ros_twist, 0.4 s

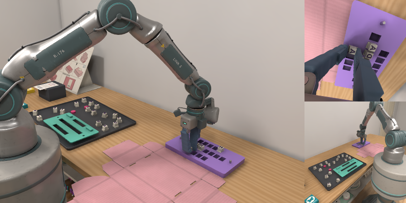R 619 -218 796, 0 0 -100, 99 15 0, 22. Base. Camera -66 -869 1371, 55 74 -38, 81 -59 2

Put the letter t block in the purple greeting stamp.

twist: {linear: {x: 0.003, y: 0.002, z: 0.032}, angular: {x: -0.01, y: 0.00, z: 0.00}}
gripper: {position: 0.022}
cmd_vel: {linear: {x: 0.000, y: 0.000}, angular: {z: 0.000}}
